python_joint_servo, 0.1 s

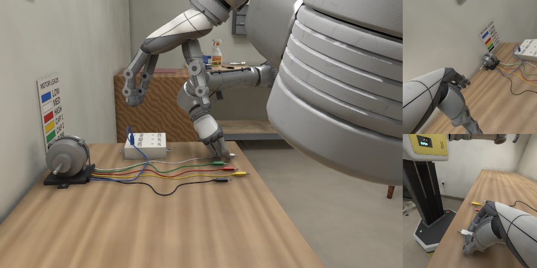R joints 58 54 -59 90 123 -91 -50, 523 -227 805, -48 -13 -87, -25 97 0, 0, tips 18 39 122, 19 62 123, 7 47 71, -11 45 63. L joints 71 63 -48 133 65 -97 79, 583 183 1056, 0 0 -100, -100 0 0, 104, tips 9 10 133, 25 -112 135, 6 -113 135, -11 -113 131. Torso joints 634. Camera 429 696 1157, 18 -94 -29, -98 -20 2
right.servo_j([1.019, 0.936, -1.030, 1.565, 2.142, -1.583, -0.880])
right.gripper.move(0.000)
right.move_thumb(0.018, 0.039, 0.122)
right.move_index(0.019, 0.062, 0.123)
right.move_middle(0.007, 0.047, 0.071)
right.move_ring(-0.011, 0.045, 0.063)
left.servo_j([1.245, 1.108, -0.831, 2.330, 1.130, -1.698, 1.381])
left.gripper.move(0.104)
left.move_thumb(0.009, 0.010, 0.133)
left.move_index(0.025, -0.112, 0.135)
left.move_middle(0.006, -0.113, 0.135)
left.move_ring(-0.011, -0.113, 0.131)
torso.move(0.634)

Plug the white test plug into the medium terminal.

right.servo_j([1.060, 0.964, -1.015, 1.589, 2.161, -1.579, -0.858])
right.move_thumb(0.018, 0.044, 0.120)
right.move_index(0.020, 0.057, 0.121)
right.move_middle(0.007, 0.048, 0.068)
right.move_ring(-0.011, 0.045, 0.062)
left.servo_j([1.244, 1.108, -0.831, 2.332, 1.130, -1.698, 1.382])
